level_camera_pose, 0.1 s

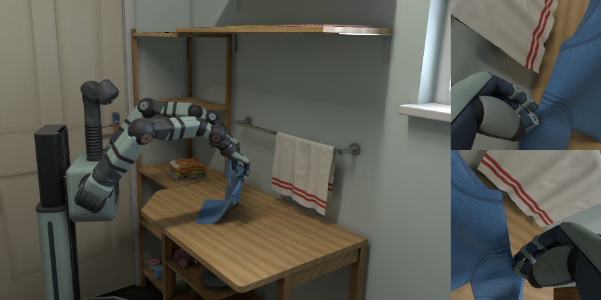R 63 524 1605, 0 100 -1, 96 1 28, 0, tips 13 38 102, 17 49 105, 3 47 105, -11 43 102. L 32 521 1875, -2 100 1, -100 -2 5, 0, tips 14 -35 102, 18 -47 105, 3 -47 104, -11 -42 102. Base. Camera 726, 0 25 97, 100 -1 0
R516631651500600499596501528000t500500500i500500500m500500500r500500500 L508630719498600501400498505000t500500500i500500500m500500500r500500500 B500500500

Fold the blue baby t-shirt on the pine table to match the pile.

R517631651499600498596501529000t501513494i500488495m500496498 L508630718498600501400498504000t501486494i499512495m500504498
